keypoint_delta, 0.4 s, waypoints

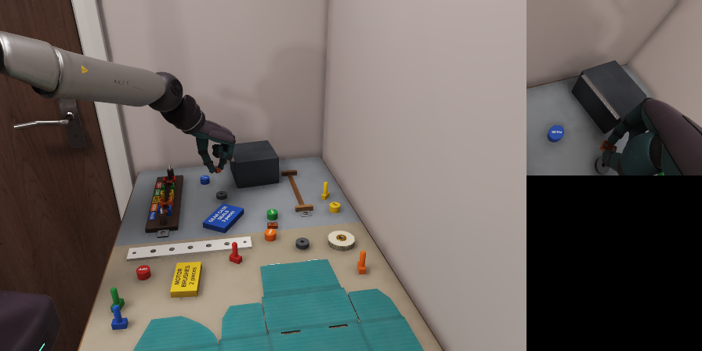R -124 406 859, -3 100 5, 82 0 57, 1, tips 15 36 124, 16 59 125, 7 45 65, -10 42 57, -22 41 53. Base. Camera 483, -1 45 89, 100 3 0

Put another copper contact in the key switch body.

R444502503503501493484501498t501507498i501494498m500500500r500500500l500500500 B500500500
